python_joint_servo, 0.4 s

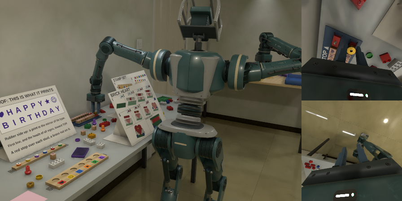R joints 121 71 -91 120 -67 108 114, 339 -300 345, 1 1 -100, -88 -48 -1, 31. L joints 38 118 -105 88 -48 35 -47, 52 675 43, -1 1 -100, 13 -99 -1, 26. Torso joints 375. Base. Camera -1436 -426 633, 87 41 -27, 43 -90 2
right.servo_j([2.105, 1.242, -1.591, 2.100, -1.165, 1.882, 1.991])
right.gripper.move(0.031)
left.servo_j([0.660, 2.063, -1.825, 1.544, -0.845, 0.613, -0.829])
left.gripper.move(0.026)
torso.move(0.375)
base.move(0.000, 0.000, 0.000)

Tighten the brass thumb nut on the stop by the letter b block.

right.servo_j([2.106, 1.241, -1.590, 2.099, -1.163, 1.884, 1.992])
left.servo_j([0.849, 2.104, -1.895, 1.568, -1.026, 0.676, -1.558])
left.gripper.move(0.022)
